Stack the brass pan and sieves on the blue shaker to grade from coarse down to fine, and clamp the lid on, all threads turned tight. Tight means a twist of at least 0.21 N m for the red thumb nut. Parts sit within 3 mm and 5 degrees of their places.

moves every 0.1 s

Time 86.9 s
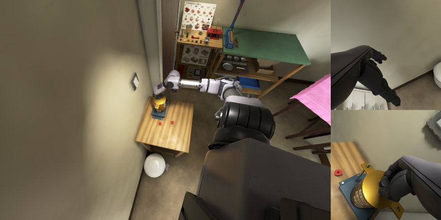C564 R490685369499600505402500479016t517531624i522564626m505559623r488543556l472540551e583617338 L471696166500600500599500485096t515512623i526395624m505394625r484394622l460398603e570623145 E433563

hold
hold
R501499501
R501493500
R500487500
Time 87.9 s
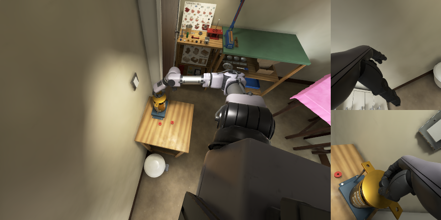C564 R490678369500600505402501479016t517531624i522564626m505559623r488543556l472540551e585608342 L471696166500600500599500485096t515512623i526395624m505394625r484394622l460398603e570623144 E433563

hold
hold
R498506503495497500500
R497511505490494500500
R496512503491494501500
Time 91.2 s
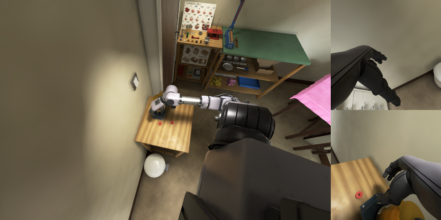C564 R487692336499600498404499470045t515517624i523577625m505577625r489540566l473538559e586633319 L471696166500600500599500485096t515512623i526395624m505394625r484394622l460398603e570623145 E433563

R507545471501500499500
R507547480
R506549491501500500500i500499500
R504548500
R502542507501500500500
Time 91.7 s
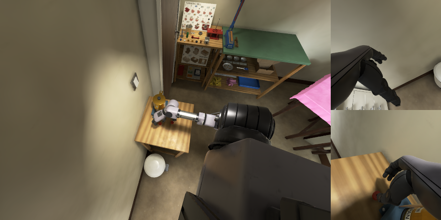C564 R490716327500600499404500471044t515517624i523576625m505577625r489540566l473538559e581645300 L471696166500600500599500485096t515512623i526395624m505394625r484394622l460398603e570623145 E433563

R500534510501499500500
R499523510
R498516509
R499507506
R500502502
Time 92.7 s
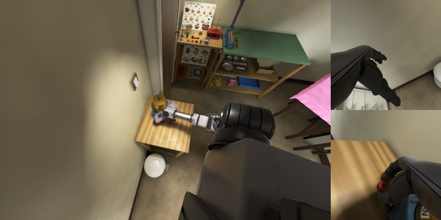C564 R490731331500600500405500469038t515520624i523573625m505573625r489540566l473538559e572648300 L471696166500600500599500485096t515512623i526395624m505394625r484394622l460398603e570623145 E433563

R500508500t500504500i500496500m500495500
R500503500t500503500i500496500m500495500
Rt500503500i500496500m500495500
Rt500504500i500496500m500495500
Ri500496500m500495500
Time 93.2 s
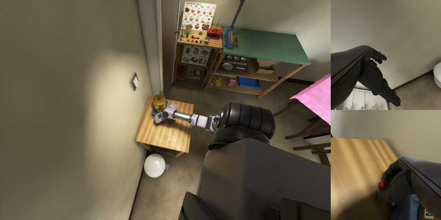C564 R490732331500600500405500469027t515525624i522567625m505566625r489540566l473538559e571648299 L471696166500600500599500485096t515512623i526395624m505394625r484394622l460398603e570623145 E433563

Rt500504500i500496500m500495500
Rt500499500i500496500m500499500
Ri500496500
Rt501515497i500495499m500493497r500500499l500500499
Rt503530490i499489496m500486494r500500497l500500497
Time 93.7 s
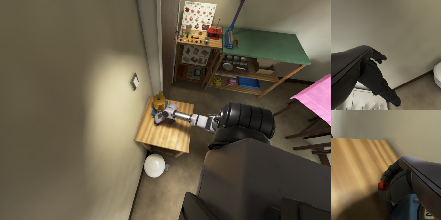C564 R490732331500600500405500469022t515526624i522564625m505563625r489540565l473538559e571648299 L471696166500600500599500485096t515512623i526395624m505394625r484394622l460398603e570623145 E433563

Rt503528491i499491496
Rt503527490i499487495m500486494r500500497
R500499500t503527490i499486495r500500497l500500498
R500496500l500500498
R500490500t503528489i499485495m500485493r500500497l500500498
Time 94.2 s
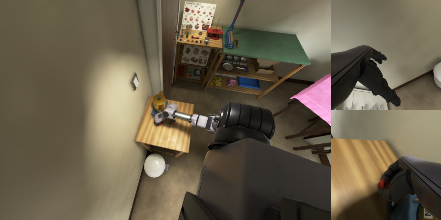C564 R490731331500600500405500469020t515529624i522565625m505563625r489540561l473538555e571648299 L471696166500600500599500485096t515512623i526395624m505394625r484394622l460398603e570623145 E433563

R501484498r500501497l500501498
R502478494t503529489i499484495m500484493l500501498
R503475490t503530488r500501498l500501498
R502477490500499500500m500484492r500501498l500501498
R501482493t503533486i499482494m500483492
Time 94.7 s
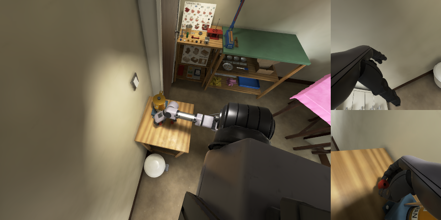C564 R491720328500600500405500468020t515529624i522565625m505563625r488542557l472539552e579646299 L471696166500600500599500485096t515512623i526395624m505394625r484394622l460398603e570623144 E433563

R500491497t504535484i499481493m500482491r500501499l500501499
R499497499m500481491r500501499
Rt505536484
R500500500
R500499500
R499492500500499500500
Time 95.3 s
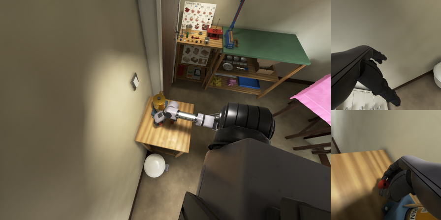C564 R491718327500600500405500468020t515529624i522565625m505563625r488543556l472540551e580646299 L471696166500600500599500485096t515512623i526395624m505394625r484394622l460398603e570623145 E433563

R497483500500497500500
R495471502500496500500
R493461504499495500500
R492454510499494500500
R492451518499494500500
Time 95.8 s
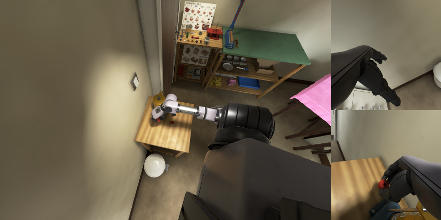C564 R488700330500600500408500460020t515529624i522565625m505563625r488543556l472540551e582641308 L471696166500600500599500485096t515512623i526395624m505394625r484394622l460398603e570623144 E433563

R494453526499495500500
R495457532499496501500
R496462535499497501500
R497469535499497500500
R498479531499497500500
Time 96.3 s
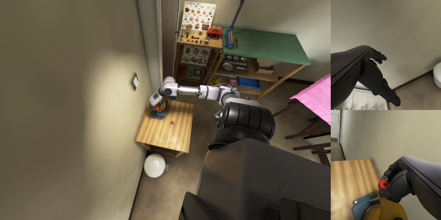C564 R485681346499600499411499454020t515529624i522565625m505563625r488543556l472540551e582623332 L471696166500600500599500485096t515512623i526395624m505394625r484394622l460398603e570623144 E433563

R498489525
R499501515
R500509507
R500509501
hold
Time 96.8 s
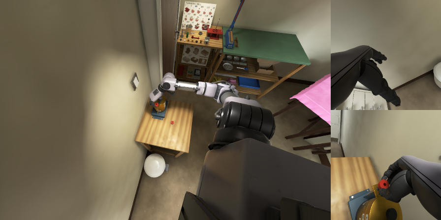C564 R485682352499600498412498453020t515529624i522565625m505563625r488543556l472540551e579621335 L471696166500600500599500485096t515512623i526395624m505394625r484394622l460398603e570623145 E433563

R500500500
hold
hold
R500502500
R500505500
R500507500
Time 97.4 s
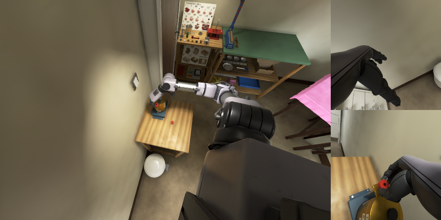C564 R485683352499600498412498453020t515529624i522565625m505563625r488543556l472540551e579622335 L471696166500600500599500485096t515512623i526395624m505394625r484394622l460398603e570623145 E433563

R500508500
R500508500
R500507500
R500505500
R500503500500502500500
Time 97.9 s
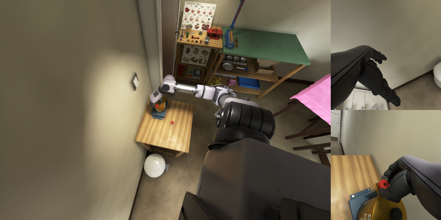C564 R485686352499600498411498454020t515529624i522565625m505562625r488543556l472540551e578625333 L471696166500600500599500485096t515512623i526395624m505394625r484394622l460398603e570623145 E433563

R500502500500514500500
R500501500500528499500
R500500500500535499500
R500500500499537500500i498480492
R500501500500538500500
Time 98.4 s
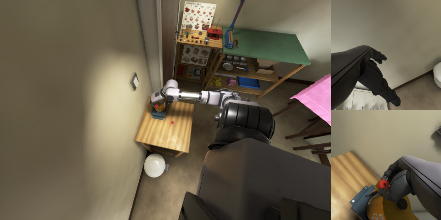C564 R485686352499600497400499503020t515529624i522564625m505562625r488543556l472540551e585627327 L471696166500600500599500485096t515512623i526395624m505394625r484394622l460398603e570623145 E433563

R500500500500535500500
R500500500500522500500
R500500500500509500500
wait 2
R499500500t503528489i499485495m500486494
Rt501510497i500495498m500495498
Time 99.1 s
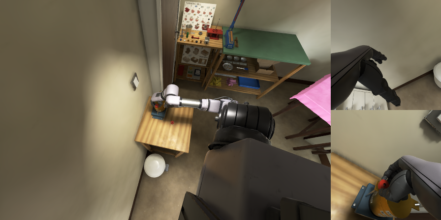C564 R485686352499600498404499529020t515528624i522564625m505562625r488543556l472540551e586633319 L471696166500600500599500485096t515512623i526395624m505394625r484394622l460398603e570623145 E433563

R498500500501500499500t500499500i500501500m500501500
R498500501
R497500501i500501500m500501500
R496500501501500500500t500501499i500502500m500501500
R494500501t500500499i500504500m500503500
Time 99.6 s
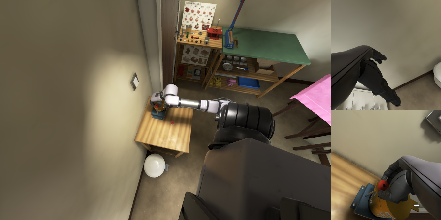C564 R484686352500600499404500529026t515523625i522566625m505563625r488543556l472540551e584635317 L471696166500600500599500485096t515512623i526395624m505394625r484394622l460398603e570623145 E433563

R492500500501500500500t500497499i501507500m500508500r500499503l500499502
R489499495t500496499i501510500m500511500r500499505l501498505
R484499489t501497499i501509500m500510500r500499505l501498506
R479500492t502500500i500505500r500499505l500499505
R477500502t502504500i500501500r500499505l500500504
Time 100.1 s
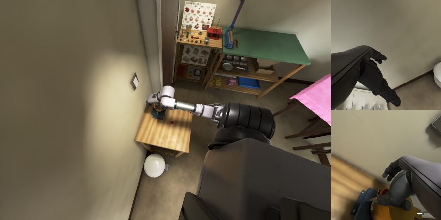C564 R478687349500600500404500529050t515511624i523577625m505576625r488542561l473538557e576642312 L471696166500600500599500485096t515512623i526395624m505394625r484394622l460398603e570623145 E433563

R481500514r500499504l500500502
R489500521t499509500r500499503
R503499523t496508500
R515500520t494504500l500500501
R523502508
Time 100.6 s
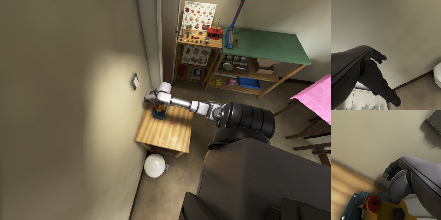C564 R475686358500600500405500530038t516523624i523577625m505576625r489540566l473538559e572640317 L471696167500600500599500485096t515512623i526395624m505394625r484394622l460398603e570623144 E433563

R524502496t497496501
R518502486t499494501
R509501480t501492501
R497501477500500500500t503493501
R487501480t505497501
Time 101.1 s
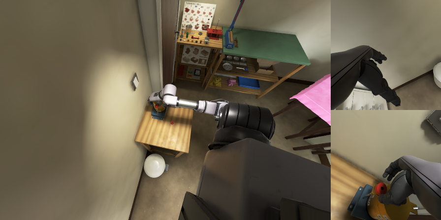C564 R482687352500600500404500529046t510515624i523577625m505576625r489540566l473538560e581638315 L471696166500600500599500485096t515512623i526395624m505394625r484394622l460398603e570623144 E433563

R479500490t506500501
R477500502t505504500
R481500514t503507500
R489499521t500509499
R502499523t497509499
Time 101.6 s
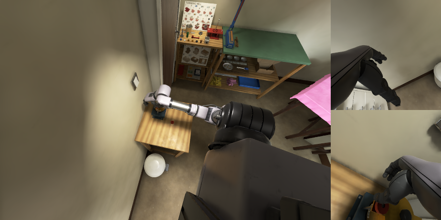C563 R470686354500600500405500530045t521517625i523577625m505576625r489540566l473538560e567642313 L467694167500600500599500485096t515512623i526395624m505394625r484394622l460398603e567622145 E433563

R514500520
R523502508t495500500
R524502497t496495500
R519502486t497492501
R510502479t500489501
